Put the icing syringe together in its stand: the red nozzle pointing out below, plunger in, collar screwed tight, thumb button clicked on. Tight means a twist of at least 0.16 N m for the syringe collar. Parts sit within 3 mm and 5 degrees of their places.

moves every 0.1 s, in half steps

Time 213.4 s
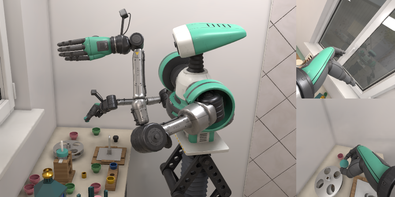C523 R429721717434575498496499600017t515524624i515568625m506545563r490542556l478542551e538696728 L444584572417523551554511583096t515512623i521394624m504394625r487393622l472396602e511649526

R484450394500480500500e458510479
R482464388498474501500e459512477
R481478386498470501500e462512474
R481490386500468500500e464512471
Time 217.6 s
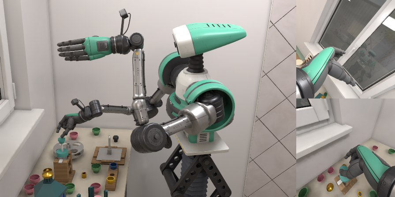C523 R407714655445576464446501584026t515518624i515575625m506543572r490542562l478540557e510700704 L443584572417523551554511583096t515512623i521394624m504394625r487393622l472396602e511649526

R490508518r500500502e500494514
R497508509l501500501
Rl501500501
Rr500499501
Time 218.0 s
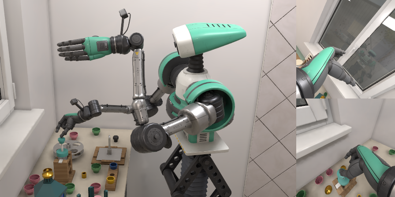C523 R406715658445576464446501584026t515518624i515575625m506543574r490542564l479540558e510700706 L443584572417523551554511583096t515512623i521394624m504394625r487393622l472396602e511649526

R500498500
Rr500499501l500499501
Rr500499501
R500500500
R500504500
R503510501
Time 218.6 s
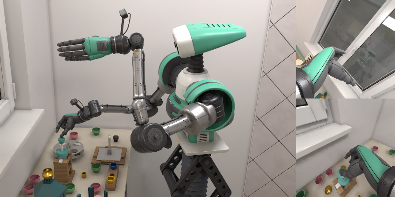C523 R406715658445576465446501584026t515518624i515575625m506543574r490540566l478539560e510700706 L443584572417523551554511583096t515512623i521394624m504394625r487393622l472396602e511649526

R503514501
R503514501
R501516502
R501520502t495499500
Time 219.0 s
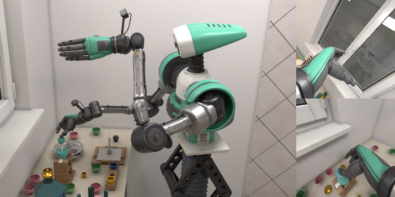C523 R407716658445575464446501584025t520519624i515575625m506543574r490540566l478539560e511700706 L444584572417523551554511583096t515512623i521394624m504394625r487393622l472396602e511649526

R501524502t493499500
R503526501t491499500
R503530501t489499500
R500532500t486498500
